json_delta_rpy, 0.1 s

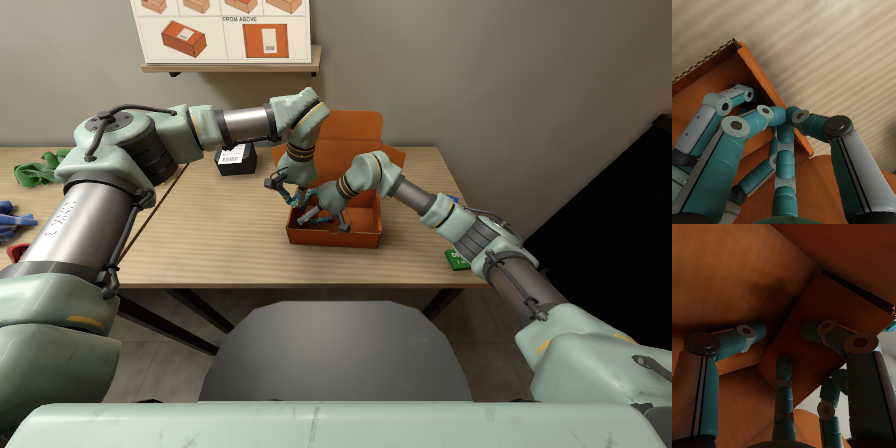R 533 82 35, 5 70 -72, 5 71 70, 40, tips 0 -29 147, 24 14 146, -24 14 147. L 535 112 95, 2 24 -97, 6 97 24, 0, tips 0 9 147, 6 -2 146, -7 -2 146. Base. Head 0 50. Camera 99 -3 519, 64 0 -77, 0 -100 0

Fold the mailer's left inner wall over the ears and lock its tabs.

{"right": {"grip": 0.31, "thumb": {"thumb_x": 0.0, "thumb_y": 1.0, "thumb_z": -0.7}}, "left": {"thumb": {"thumb_x": 0.0, "thumb_y": 1.0, "thumb_z": -0.7}}}
